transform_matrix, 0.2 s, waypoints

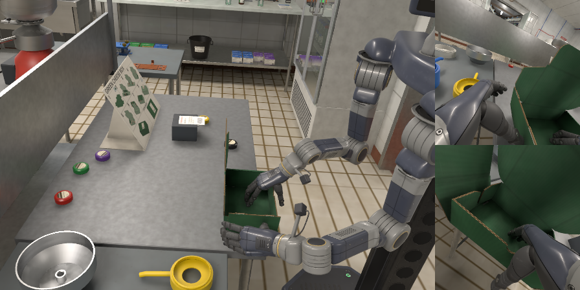R 406 1 17, 1 1 -100, 99 10 1, 96, tips 15 -12 123, 21 106 124, 4 107 125, -13 107 122, -28 103 103. L 492 216 112, 21 -85 -48, -98 -20 -8, 96, tips 15 13 123, 21 -106 124, 4 -106 125, -12 -107 122, -28 -104 102. Base. Camera 588 966 840, 0 -85 -53, -100 -3 6
right matrix: -0.102 0.995 0.010 0.406 0.995 0.102 0.007 0.001 0.006 0.011 -1.000 0.017; gripper: 0.096; thumb: 0.015 -0.012 0.123; index: 0.021 0.106 0.124; middle: 0.004 0.107 0.125; ring: -0.013 0.107 0.122; little: -0.028 0.103 0.103
left matrix: 0.025 -0.977 0.213 0.492 -0.486 -0.198 -0.851 0.216 0.874 -0.082 -0.479 0.112; gripper: 0.096; thumb: 0.015 0.013 0.123; index: 0.021 -0.106 0.124; middle: 0.004 -0.106 0.125; ring: -0.012 -0.107 0.122; little: -0.028 -0.104 0.102
base: 0.000 0.000 0.000

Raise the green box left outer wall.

right matrix: -0.110 0.993 -0.050 0.404 0.994 0.110 0.003 0.000 0.009 -0.049 -0.999 0.004; thumb: 0.015 -0.013 0.124; middle: 0.007 0.111 0.126; ring: -0.013 0.106 0.122; little: -0.028 0.105 0.103
left matrix: 0.147 -0.979 0.140 0.503 -0.417 -0.190 -0.889 0.202 0.897 0.072 -0.436 0.106; thumb: 0.016 0.011 0.124; index: 0.022 -0.106 0.124; ring: -0.013 -0.107 0.122
